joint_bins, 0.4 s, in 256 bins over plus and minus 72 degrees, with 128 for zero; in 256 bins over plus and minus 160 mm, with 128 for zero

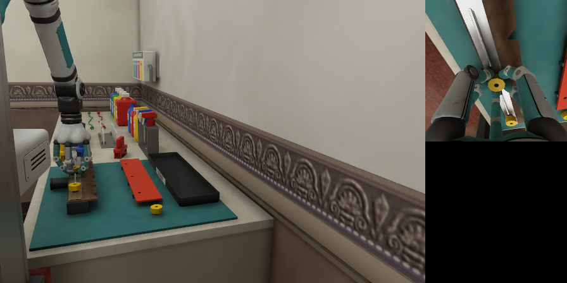R joints 7 38 110 0 33 142, 555 -58 70, 0 0 -100, -86 -52 0, 24, tips 0 -20 146, 20 -5 146, 10 17 147, -12 15 146, -18 -7 146. Torso joints 739. Camera -502 -309 411, 96 -17 -23, -17 -99 3

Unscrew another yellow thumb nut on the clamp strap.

128 128 128 128 128 48 14 128 128 128 128 128 128 129 128 128 128 128 129 127 130 129 128
